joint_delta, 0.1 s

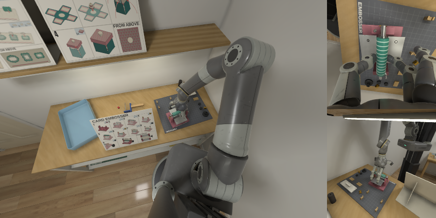R joints -7 47 24 117 -52 29 15, 470 216 126, 0 0 -100, 72 69 0, 22, tips 0 -23 175, 30 94 176, 0 22 178, -30 95 176. Torso joints 926. Base. Head 20 61. Camera 3 179 977, 46 17 -87, 35 -94 0

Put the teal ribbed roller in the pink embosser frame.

R492503492501496491510485t500530486i500500500m500454473r500501499 B500500500
